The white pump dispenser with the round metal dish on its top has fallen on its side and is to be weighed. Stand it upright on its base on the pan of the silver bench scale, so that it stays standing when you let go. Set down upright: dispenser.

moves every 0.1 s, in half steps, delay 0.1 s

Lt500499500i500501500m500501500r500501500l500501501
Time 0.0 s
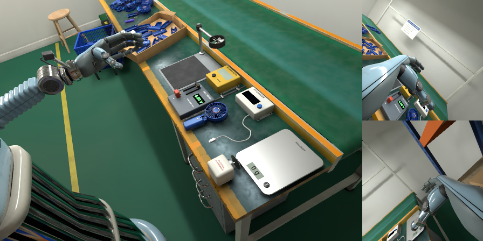C547 R509598263509522597599504490108t516523626i525655627m507655627r489656622l472656603e408560188 L446585404592513464463508408108t516477626i525345627m507345627r489344622l472344603e324594350

L509498491503504501500t500495500i500505500m500505500r500505500l500503502
L525494478509512500500i500505500
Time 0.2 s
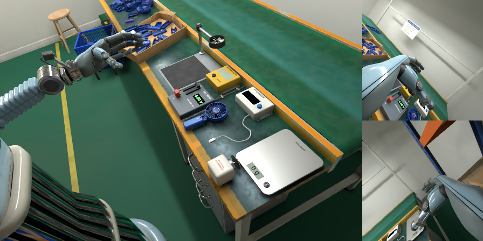C547 R509598263509522597599504490108t516523626i525655627m507655627r489656622l472656603e408560188 L446585404592513464463508408108t516477626i525345627m507345627r489344622l472344603e324594350

L545488462513520501500t500495500i500505500m500505500r500505500l500503502
L557484452518526501500t500497501i500501500m500501500r500504500l500502501
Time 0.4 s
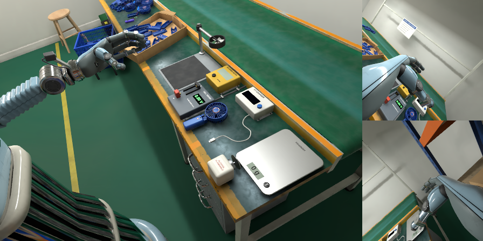C547 R509598263509522597599504490108t516523626i525655627m507655627r489656622l472656603e408560188 L449584400590515459457512410107t516473626i525350627m506349627r489349622l472347605e325594353

L564484447520528500500t500495501i500503501m500502500
L564484447522530499500t500498501i500502500m500503500
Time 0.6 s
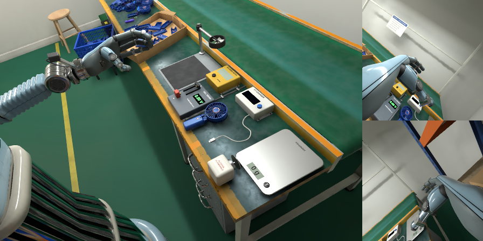C547 R509598263509522597599504490108t516523626i525655627m507655627r489656622l472656603e408560188 L454583396587517453451517415104t516471627i525351627m506351627r489351622l472349606e327593359

L562482448522532501500t500495500i500503500m500502500
L559484451521532502500t500492502i500505501m500503501
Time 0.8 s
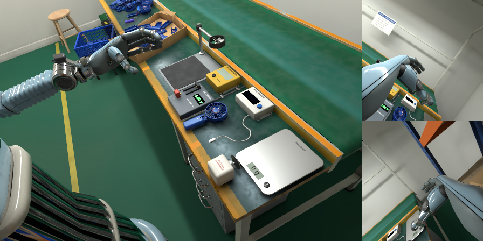C547 R509598263509522597599504490108t516523626i525655627m507655627r489656622l472656603e408560188 L463581388579522444439525425099t516469627i525353628m506353627r489352622l472349606e330593368

L557484452521530502500t500501501i500500499m500501500
L556484453522530501500i500499499
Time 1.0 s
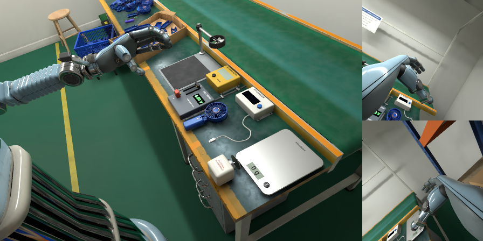C547 R509598263509522597599504490108t516523626i525655627m507655627r489656622l472656603e408560188 L469580382572527437431530434093t516464628i525356628m506354628r489352622l472349606e335590378

L554484454522530501500
L553484457521530502500i500499500m500499500
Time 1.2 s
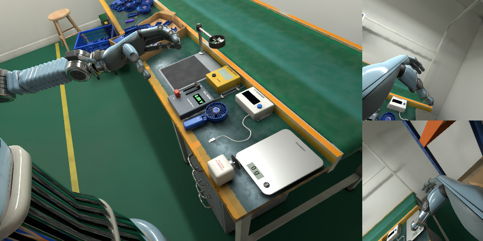C547 R509598263509522597599504490108t516523626i525655627m507655627r489656622l472656603e408560188 L473579378567532433426534443097t516468629i525354627m506354627r489352622l472349606e341587387

L552486459521532502500
L550486460522532501500
